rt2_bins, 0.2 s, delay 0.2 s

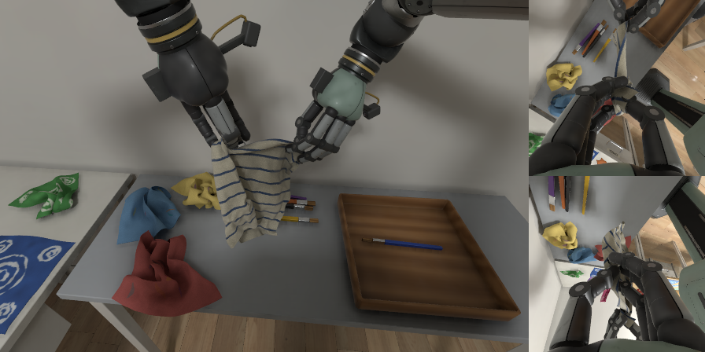R 522 -26 283, -24 46 -85, -89 -46 0, 0, tips 0 -5 145, 23 -2 144, 0 10 149, -23 -6 144. L 461 88 341, 18 -26 -95, -84 -54 -1, 0, tips 0 4 144, 23 6 144, 0 -11 150, -23 5 144. Base. Camera 139 8 551, 75 7 -65, 9 -100 0

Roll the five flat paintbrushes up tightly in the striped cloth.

0 130 124 143 111 118 131 255 128 128 128 128 128 128 128 128 128 128 128 128 127 131 126 121 124 124 255 128 128 128 128 128 128 128 128 128 128 128 128 128 128 128
